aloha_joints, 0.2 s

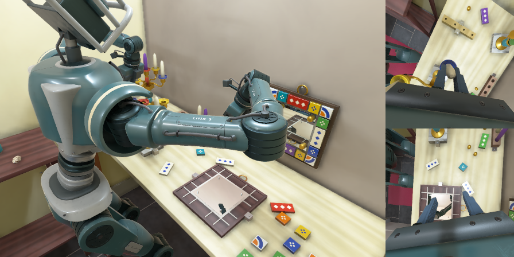R joints 103 63 -101 106 -61 78 -66, 416 -224 241, -12 41 -90, 96 27 0, 61. L joints 125 57 -114 134 107 -97 -3, 303 253 263, -8 25 -97, 96 27 -1, 18. Torso joints 406. Base. Camera -180 -712 707, 57 63 -53, 75 -66 1
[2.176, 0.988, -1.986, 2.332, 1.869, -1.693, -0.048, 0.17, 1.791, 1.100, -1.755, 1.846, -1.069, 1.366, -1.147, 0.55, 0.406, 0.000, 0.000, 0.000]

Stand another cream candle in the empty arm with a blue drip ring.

[2.178, 0.995, -2.004, 2.335, 1.858, -1.680, -0.056, 0.11, 1.794, 1.097, -1.753, 1.843, -1.067, 1.369, -1.145, 0.55, 0.405, 0.000, 0.000, 0.000]
